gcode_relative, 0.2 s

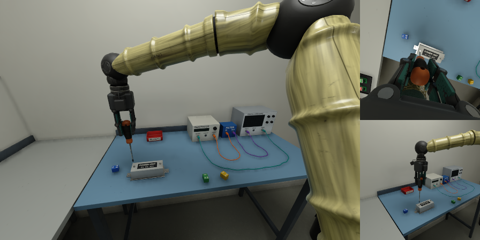R 638 108 248, 1 0 -100, 4 -100 0, 31. Base. Camera 142 -18 482, 91 -17 -39, -18 -98 0

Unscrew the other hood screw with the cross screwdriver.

G91 G1 X0.0 Y0.0 Z0.0 A0.0 B0.0 C-0.3 S21.7
